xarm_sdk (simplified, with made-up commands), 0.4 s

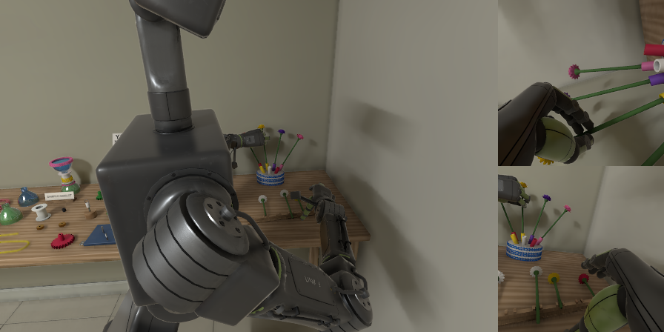R 405 316 116, -11 65 -75, 56 67 49, 96, tips 15 -12 123, 21 106 124, 4 106 125, -13 107 122, -28 104 102. L 353 756 204, 56 79 -26, -83 51 -23, 4, tips 16 -36 124, 24 -54 126, 6 -56 125, -10 -41 62, -22 -40 56. Base. Camera 63 -461 637, 16 90 -41, 98 -19 -4
right.set_servo_cartesian([404.6, 316.3, 115.9, 146.8, -26.1, 155.9])
right.set_gripper_position(850)
right.move_thumb(15.0, -12.0, 123.1)
right.move_index(21.1, 105.6, 124.2)
right.move_middle(4.0, 106.3, 125.3)
right.move_ring(-12.5, 106.7, 121.6)
right.move_little(-28.1, 104.4, 102.2)
left.set_servo_cartesian([353.2, 756.4, 204.0, -138.4, 69.6, -82.0])
left.set_gripper_position(32)
left.move_thumb(15.5, -36.2, 124.2)
left.move_index(24.2, -53.8, 125.9)
left.move_middle(6.3, -55.7, 125.1)
left.move_ring(-9.8, -41.0, 61.8)
left.move_little(-21.7, -40.1, 56.0)
base.move(0.0, 0.0, 0.0)

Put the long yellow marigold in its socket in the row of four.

right.set_servo_cartesian([404.5, 316.3, 116.0, 146.8, -26.1, 155.9])
left.set_servo_cartesian([354.3, 753.3, 184.2, -138.5, 69.5, -82.1])
left.set_gripper_position(1)
left.move_thumb(16.4, -38.3, 123.2)
left.move_index(23.2, -52.8, 125.9)
left.move_middle(6.2, -54.5, 124.4)
left.move_ring(-9.8, -41.0, 62.6)
left.move_little(-20.7, -39.2, 57.1)
base.move(-0.2, -0.1, 0.0)
